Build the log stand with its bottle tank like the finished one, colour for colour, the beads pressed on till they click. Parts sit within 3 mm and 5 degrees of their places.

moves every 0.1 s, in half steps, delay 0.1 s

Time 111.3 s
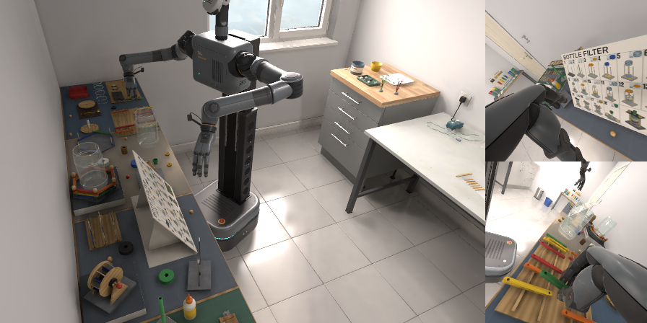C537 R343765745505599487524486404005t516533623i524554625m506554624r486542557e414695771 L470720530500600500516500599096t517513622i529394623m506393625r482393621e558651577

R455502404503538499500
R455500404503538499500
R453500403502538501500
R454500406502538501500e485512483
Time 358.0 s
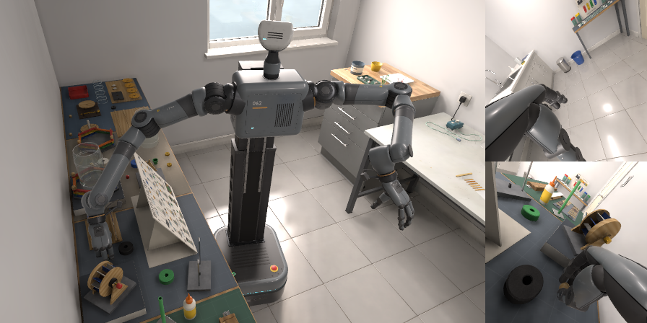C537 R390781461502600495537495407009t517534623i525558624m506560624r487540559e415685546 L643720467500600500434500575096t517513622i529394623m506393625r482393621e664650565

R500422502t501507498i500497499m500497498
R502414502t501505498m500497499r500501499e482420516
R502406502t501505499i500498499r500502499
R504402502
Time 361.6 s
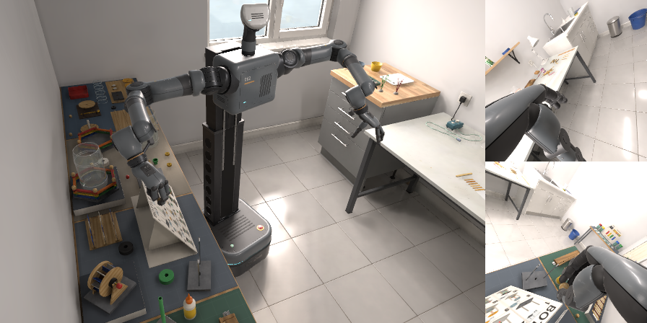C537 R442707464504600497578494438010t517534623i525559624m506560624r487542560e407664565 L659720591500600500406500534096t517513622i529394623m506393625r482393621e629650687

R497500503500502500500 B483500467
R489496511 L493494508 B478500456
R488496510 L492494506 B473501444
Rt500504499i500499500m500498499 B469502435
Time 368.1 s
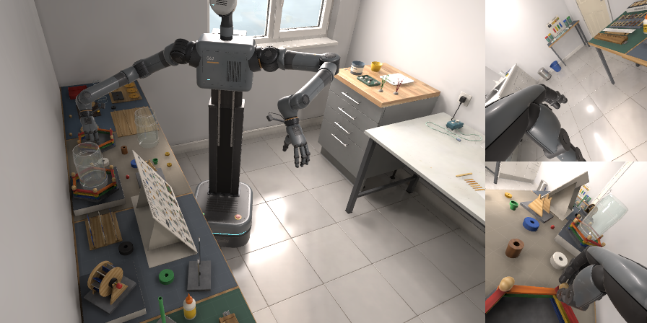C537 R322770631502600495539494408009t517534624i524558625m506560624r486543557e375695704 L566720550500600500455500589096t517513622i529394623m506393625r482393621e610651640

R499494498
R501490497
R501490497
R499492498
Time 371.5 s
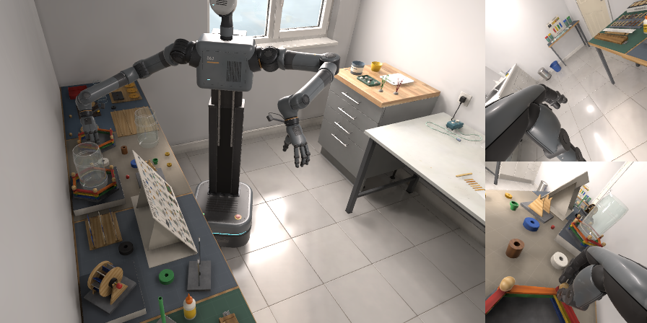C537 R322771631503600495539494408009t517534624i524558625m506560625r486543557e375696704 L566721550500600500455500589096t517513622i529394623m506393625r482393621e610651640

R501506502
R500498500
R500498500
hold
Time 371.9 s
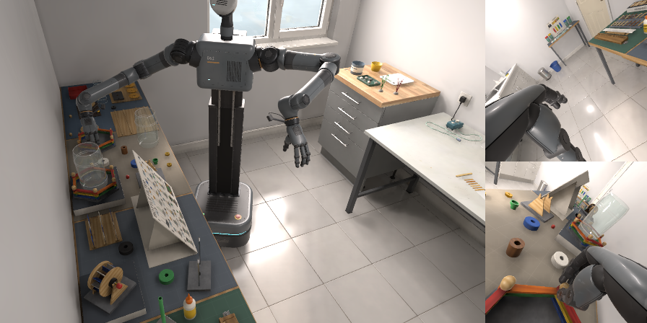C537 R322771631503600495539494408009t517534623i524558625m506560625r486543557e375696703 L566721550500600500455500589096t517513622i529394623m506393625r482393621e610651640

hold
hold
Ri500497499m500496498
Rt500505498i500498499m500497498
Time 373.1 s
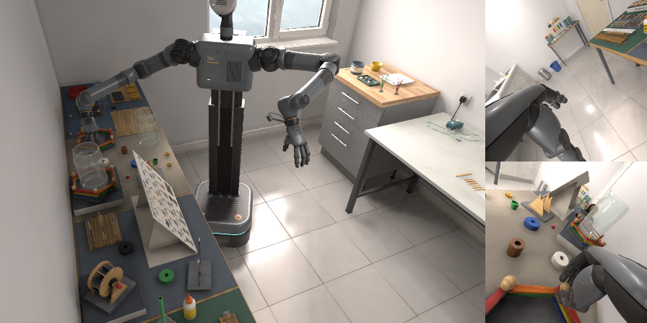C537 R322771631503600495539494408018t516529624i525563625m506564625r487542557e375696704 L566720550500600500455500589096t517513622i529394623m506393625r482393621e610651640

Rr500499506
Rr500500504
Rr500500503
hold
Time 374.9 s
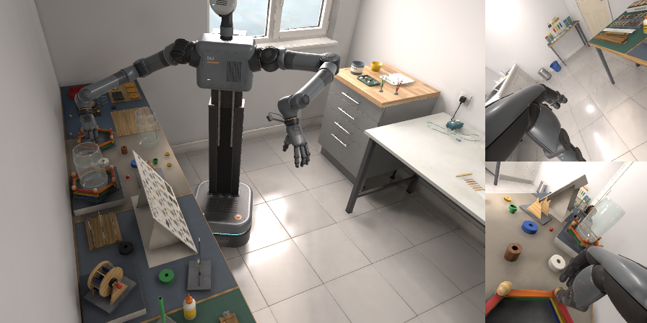C537 R322767630503600495539494408012t517532624i525561625m506561625r487540566e374694705 L566721550500600500455500589096t517513622i529394623m506393625r482393621e610651640

Rt500504500i499495500m500494500
Rt500505500i499494500m500494500
Rt500505500i499494500
R500502500t500505500
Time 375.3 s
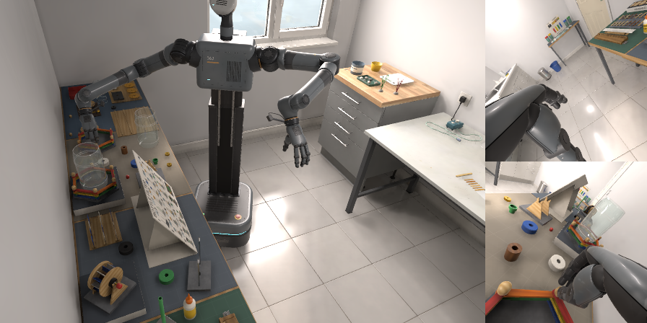C537 R322767630503600495539494408000t517538624i524554625m506553625r487540566e374694705 L566721550500600500455500589096t517513622i529394623m506393625r482393621e610651640

R500504500t500503499i500497499m500497499
R500508500t502515494i499491496m500492496r500500498
R500510500t502519492i499490495m500491495r500500497
R501512502t501510497i500494498m500496498r500500497
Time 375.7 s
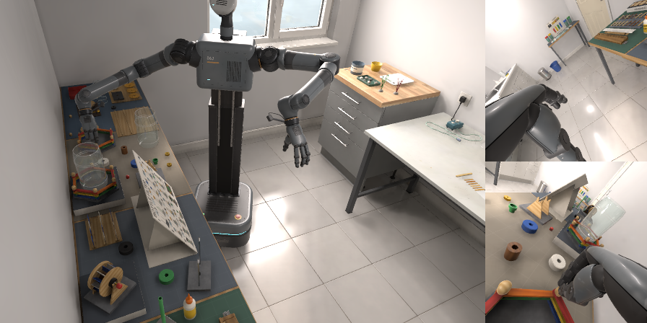C537 R322768630503600495539494408000t517542623i524551625m506549624r487540565e375695705 L566721550500600500455500589096t517513622i529394623m506393625r482393621e610651640

R501514502t502510497r500500497
R501518502r500500497
R503522501t502510496i499492497m500497498
R503524501t501511496m500496498r500501499
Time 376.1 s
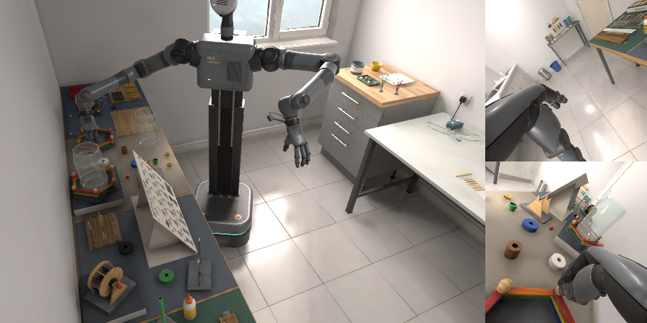C537 R322768630502600494539494408000t517543623i524552625m506549623r487540561e375695704 L566721550500600500455500589096t517513622i529394623m506393625r482393621e610651640

R497502499500500500500t502512496
Rt501507498i499493498m500496499
Ri500494498m500497499r500500501
Rm500498499
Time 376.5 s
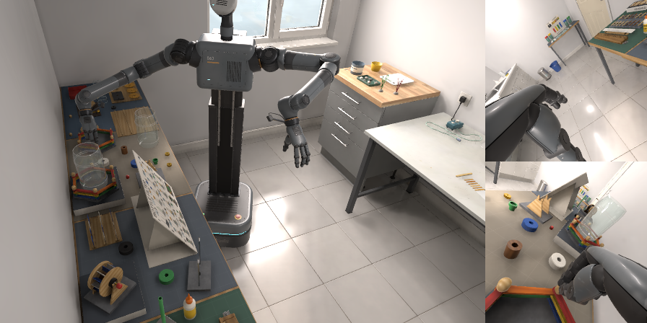C537 R321768630502600495539494408000t517542623i524552625m506549624r487541561e375695704 L566721550500600500455500589096t517513622i529394623m506393625r482393621e610651640

Rt501505498i500497498m500499499r500500501
Rt501505499r500500502
R497502499t501507498
R497490499t501508497i500497498m500498499
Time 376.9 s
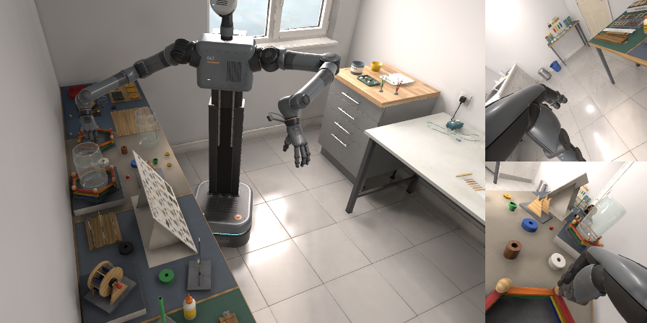C537 R322768630502600494539494408000t516541624i524550625m506549624r487541563e375695704 L566721550500600500455500589096t517513622i529394623m506393625r482393621e610651640

R500472500t501507498i500498499m500499500
R500444500500504500500t502508497i500497498m500498499
R501420504500510500500t502509497i500497498
R503406507500518500500
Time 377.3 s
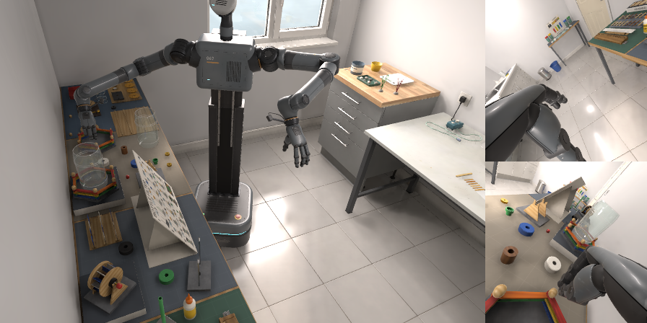C537 R321760630502600495537494407000t516540623i524550625m506549624r487541563e374693707 L565720550500600500455500589096t517513622i529394623m506393625r482393621e610651640

R504402511499526498500t502511496i500496498m500497498r500500499e511456556
R505398513499532498500t502512496i500496498
R505398513499536498500t502513496i500495498m500497498
R505402513499536498500t502510497i500497498m500498499r500500497e527492541
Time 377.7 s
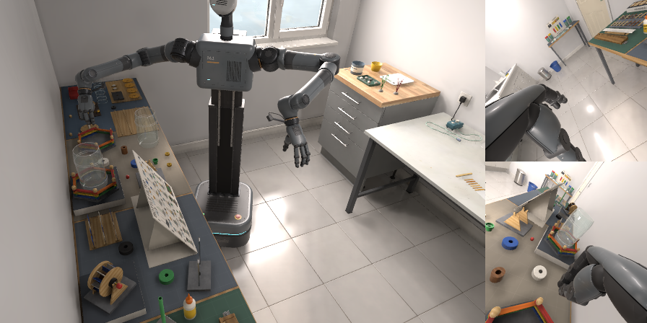C537 R322738633501600494517494402000t516541623i524549624m506548623r487541562e377684719 L566720550500600500455500589096t517513622i529394623m506393625r482393621e610651640

R506402515499536498500t501504499i500500499m500501501e529520525
R506404515500534500500t501501499i500502500m500502501e527528515
R505408513500532500500t500500499i500502500r500500502e517522506
R502430510501526497500t500502499i500502500r500500504e508508503
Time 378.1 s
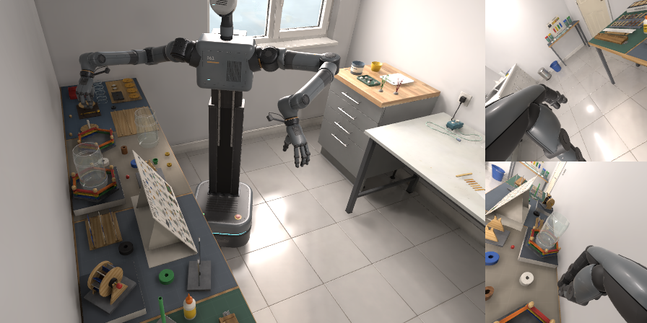C537 R323716636499600494490494401000t516539624i524550625m506550624r487541560e383685726 L566720550500600500455500589096t517513622i529394623m506393625r482393621e610651640

R500456506501518497500t501504499i500502500m500499500
R499480503t501505499i500501500r500500501
R500494500500502500500t501504499r500500499
Rt501503499i500502500
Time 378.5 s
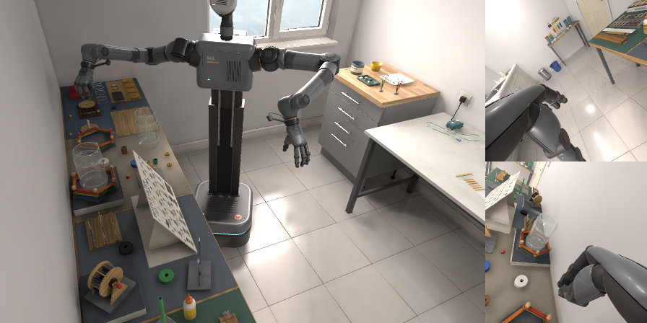C537 R323708637499600495479495402000t516539623i524549624m506550625r487541563e384686726 L566721550500600500455500589096t517513622i529394623m506393625r482393621e610651640

Ri500502500
Ri500502500r500500501
Ri500502500
Ri500502500
Ri500502500r500500499
Ri500502500r500500499
Ri500502500
Ri500502500
Ri500502500
Ri500502500
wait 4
Rt500503499
Ri500503500
Ri500503500
Ri500502500
Ri500502500
Ri500502500
hold
hold
hold
B504500506
B510500516
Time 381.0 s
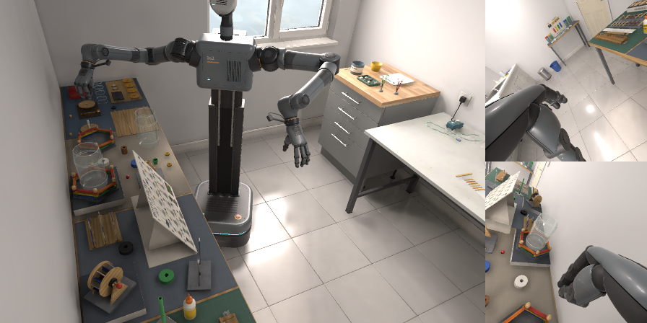C537 R323708637499600495479495402000t515539623i524549624m506550625r487541562e384686726 L566721550500600500455500589096t517513622i529394623m506393625r482393621e610651640

B517500529
L502504495 B524501540
R503500490 L504504494 B531501550
L505504496 B536502558
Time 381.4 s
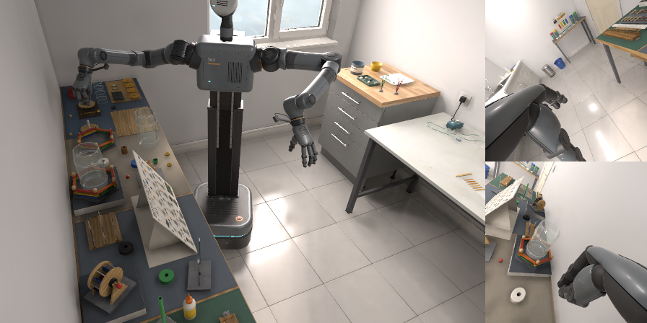C537 R327708619500600494486494401000t515539623i524549624m506550625r487541562e381686712 L575720550500600500449500586096t517513622i529394623m506393625r482393621e613650642

B541502565
R503498497 B544503571
B547503574
Ri500502500 B548504577
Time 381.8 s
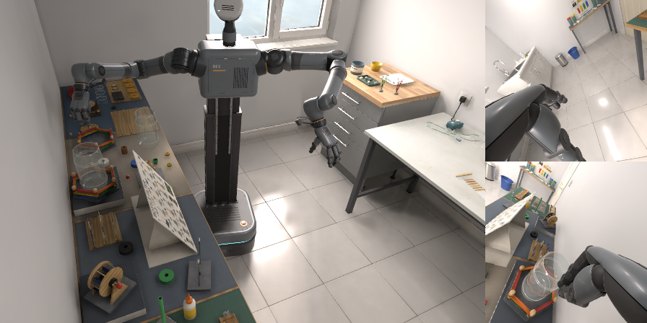C537 R345708571501600494505494400000t515539623i524549624m506550625r487541562e380686673 L602720552500600500433500575096t517513622i529394623m506393625r482393621e621650650

L504502500 B549504578
B549504578
B547504573
B544503568
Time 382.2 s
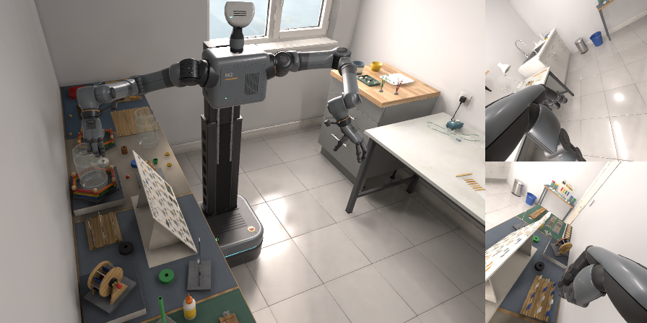C537 R380708518502600495529495404000t515539623i524549624m506550625r487541562e388686626 L633721561500600500417500556096t517513622i529394623m506393625r482393621e628650662

B541503562
R497500503 L498498501 B536502555
B530502548
B525502538
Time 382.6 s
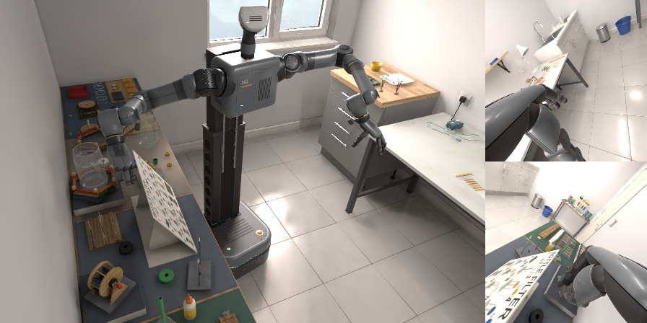C537 R416708482503600496547495412000t515539623i524549624m506550625r487541562e404686590 L657721574500600500408500539096t517513622i529394623m506393625r482393621e632650671

B518501527
R496498505 B511501515
R491500505 L496496500
R491500505 L494496499 B504501500
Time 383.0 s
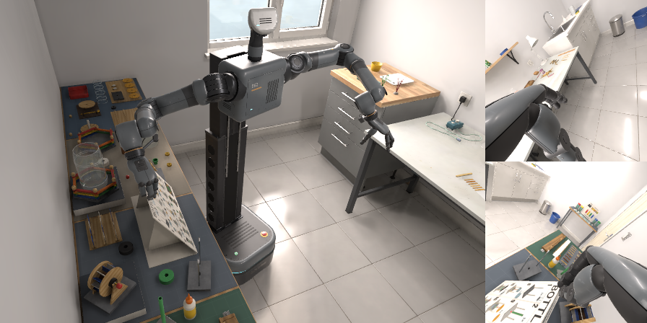C537 R436708468503600496555495416000t515539623i524549624m506550625r487541562e413686575 L667721581500600500405499531096t517513622i529394623m506393625r482393621e633650676

B510501496
B517501491
B524501485
B531500478
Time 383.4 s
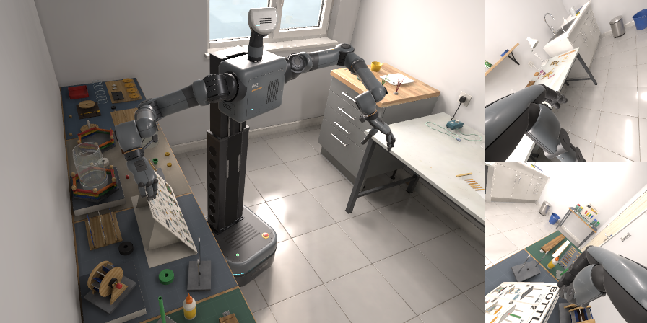C537 R436708467504600495554494416000t515539623i524549624m506550625r487541562e416686572 L668720578500600500405500531096t517513622i529394623m506393625r482393621e637650672

B537500473
L499500497 B543499469
R496500500 B549499467
Ri500502500 B553498464
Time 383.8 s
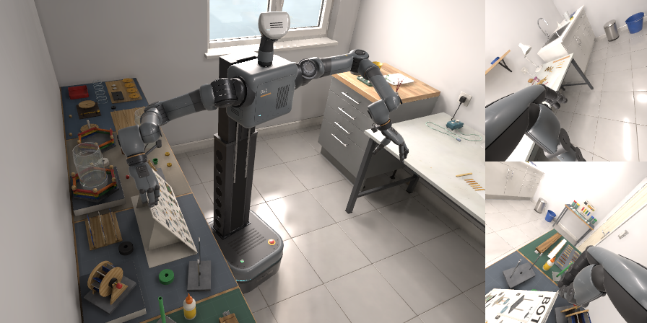C537 R438708459503600495550494413000t515539623i524549624m506550625r487541562e423686566 L676720557500600500407500537096t517513622i529394623m506393625r482393621e649651653

B557498462
L501502496 B562497460
B565497460
B569496459
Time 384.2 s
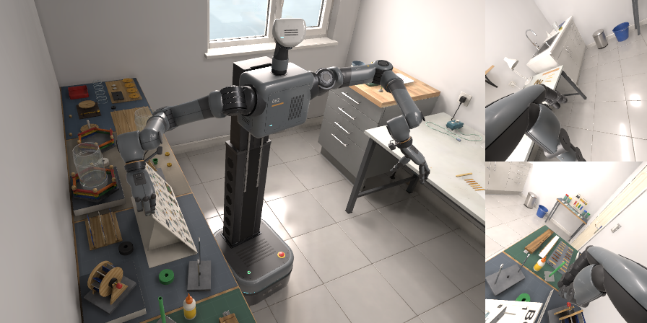C537 R438708449503600495541494409000t515539623i524549624m506550625r487541562e434686557 L685721521500600500411500546096t517513622i529394623m506393625r482393621e668651620

B571496458
B571496459
B572496461
B572496461
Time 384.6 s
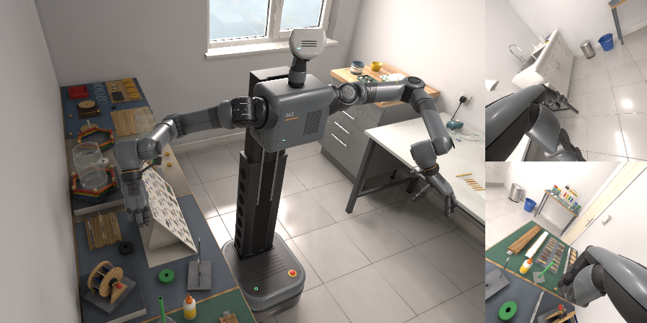C537 R436708436502600495529495404000t515539623i524549624m506550625r487541562e445686544 L690721476500600500418500557096t517513622i529394623m506393625r482393621e685651577

B572496461
B571496463
B568497465
B565497467
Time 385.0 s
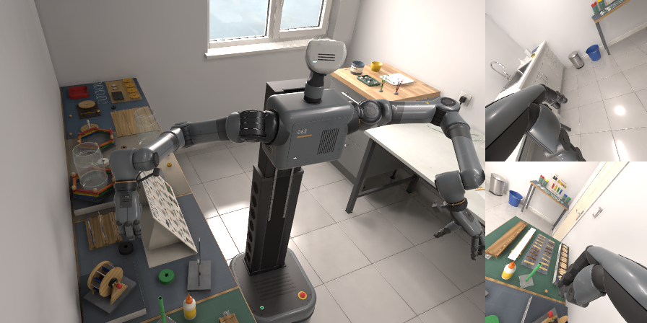C537 R432708423501600495516495402000t515539623i524549624m506550625r487541562e456686528 L690721431500600500425500567096t517513622i529394623m506393625r482393621e698651531

B563497468
B559497469
B555498472
B550498475
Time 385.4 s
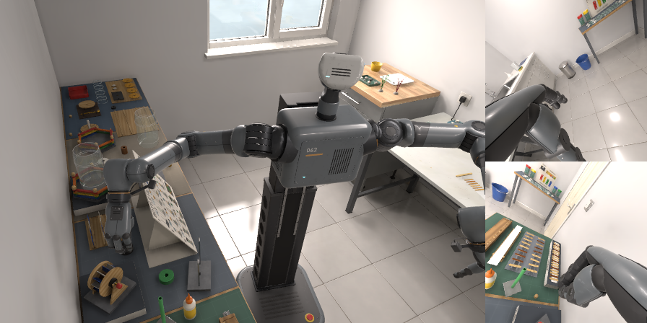C537 R429708411501600495506495400000t515539623i524549624m506550625r487541562e463686513 L685721392500600500433500574096t517513622i529394623m506393625r482393621e704651491

R500500502 B545498477
B538498480
B532499485
R499498504 L501496506 B526499489
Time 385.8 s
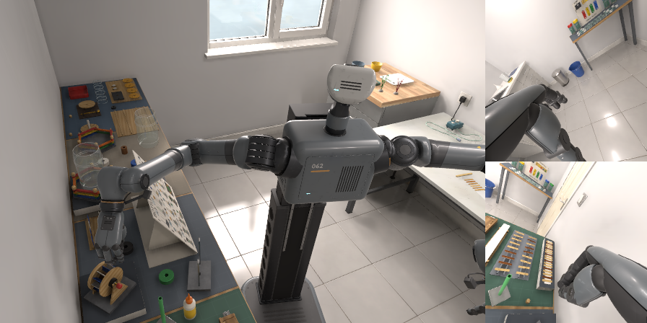C537 R425708402500600495498495400000t515539623i524549624m506550625r487541562e467686502 L680721364500600501439500579096t517513622i529394623m506393625r482393621e706651461

R500498502 B519499492
B512499495
B505499499
hold
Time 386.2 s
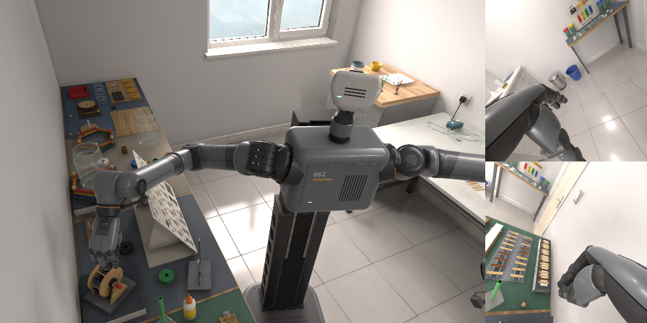C537 R424708398500600495495495400000t515539623i524549624m506550625r487541562e469686497 L677721352500600501441500581096t517513622i529394623m506393625r482393621e706651448

hold
hold
hold
hold
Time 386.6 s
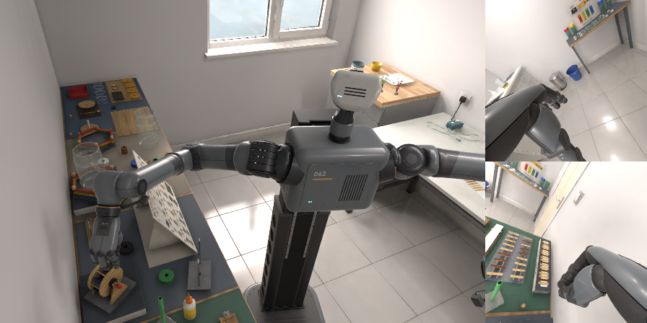C537 R424708398500600494496494400000t515539623i524549624m506550625r487541562e469686496 L678720353500600500441500581096t517513622i529394623m506393625r482393621e707651449

hold
hold
R500500502
hold
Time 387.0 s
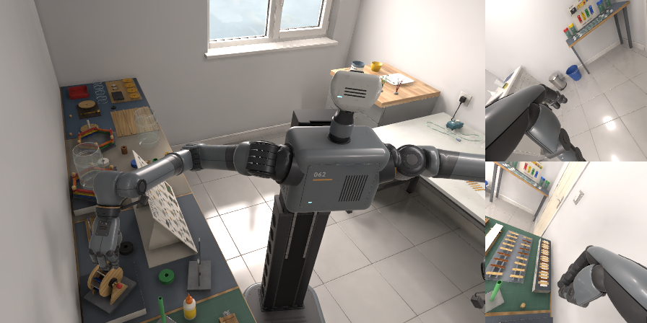C537 R424708398500600495495495400000t515539623i524549624m506550625r487541562e469686496 L677721352500600500441500581096t517513622i529394623m506393625r482393621e706651448

B500500500
hold
hold
hold
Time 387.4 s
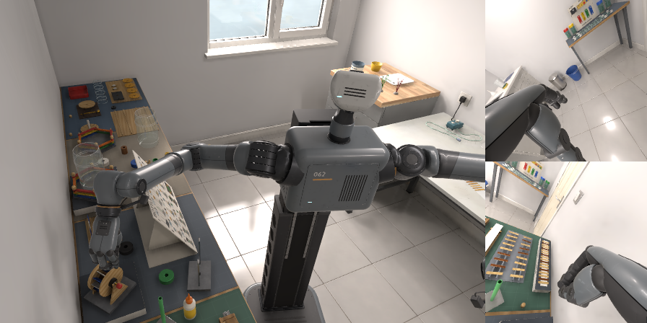C537 R424708398500600495495495400000t515539623i524549624m506550625r487541562e469686496 L677721352500600500441500581096t517513622i529394623m506393625r482393621e706651448

R500512498500504500500i500503500m500500499
R501532494500508500500t501500500i501506501m500503500r500500501
R503558487500514500500t501492500i501513502m500511501r500499503
R505580483500520500500t501486500i502517501m500515501r500499504
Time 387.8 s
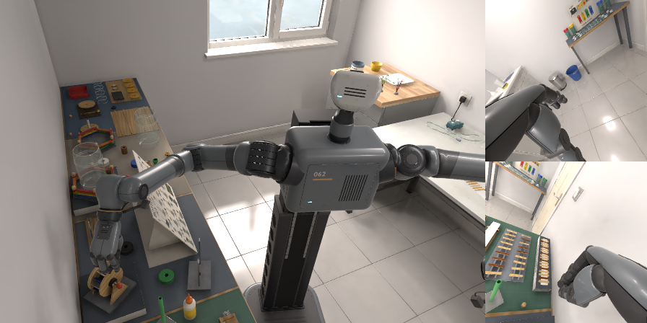C537 R424713397500600495491495401000t515538623i524551625m506552624r487541563e470687497 L677720352500600500441500581096t517513622i529394623m506393625r482393621e706651448

R504592481500524500500i502517500m500514500
R504596481500524502500
R505594483498522502500
R503592485498520500500i500501499m500501500
